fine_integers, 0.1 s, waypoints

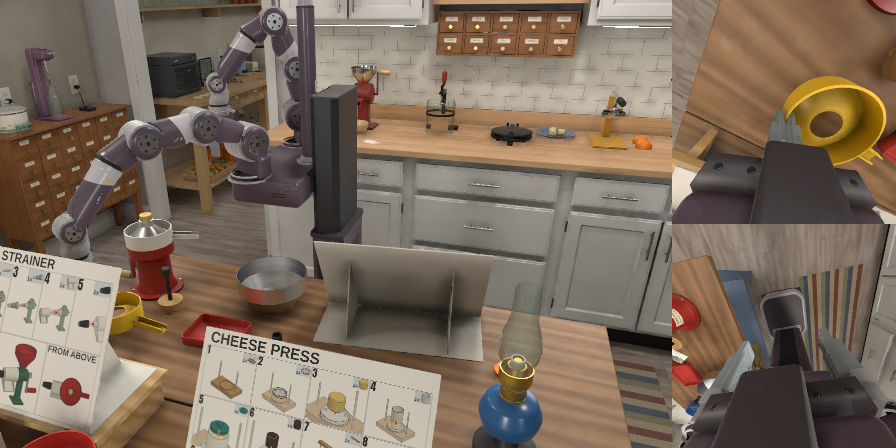R 283 -36 1102, 0 0 -100, 0 -100 0, 94. L 310 638 860, 0 0 -100, -91 -42 0, 3. Base. Camera -669 1498 1588, 30 -86 -40, -95 -33 -1
28266,-3609,110225,31411,1,-42,9400,30974,63848,85984,-26469,16918,15,271,0,0,0

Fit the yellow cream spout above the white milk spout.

28281,-3575,110256,31431,1,-21,9400,31276,62966,94212,-27240,15814,158,0,12,-23,-4
